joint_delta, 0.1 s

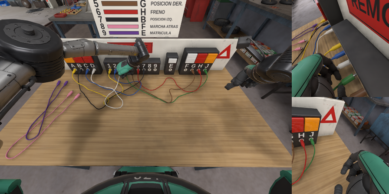R joints 114 92 -108 136 -129 81 -78, 436 -349 138, 20 16 -97, 64 -77 0, 13, tips 17 27 106, 17 67 108, 6 43 74, -10 40 66, -21 39 60. L joints 101 7 -119 62 -104 89 -30, 622 118 31, 25 -2 -97, -2 -100 2, 6, tips 17 -32 106, 18 -59 108, 6 -46 62, -10 -43 55, -22 -42 51. Torso joints 255. Base. Head 0 46. Camera 128 0 450, 61 0 -79, 0 -100 0

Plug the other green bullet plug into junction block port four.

Rt500500500i500500500m500500500r500500500l501500499 L499498500497500500498495t500497501i500504500m500502512r500503511l501503509 B500500500
